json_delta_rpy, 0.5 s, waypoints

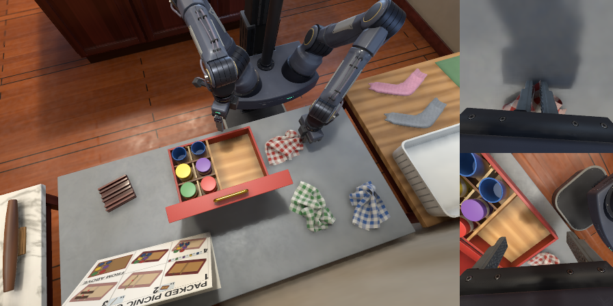R 331 -318 1011, 0 1 -100, -82 57 1, 100. L 430 4 814, 0 0 -100, 100 1 0, 12. Base. Camera 759 -421 1730, -37 10 -93, 29 96 -2

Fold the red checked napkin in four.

{"right": {"position": {"x": 0.7, "y": -0.5, "z": -1.0}}, "left": {"position": {"x": -8.2, "y": 0.4, "z": -2.0}, "rotation": {"roll": 0.0, "pitch": 0.2, "yaw": -0.7}, "grip": 0.00}, "base": {"forward": -0.1, "left": 0.3, "turn_left": 0.1}}
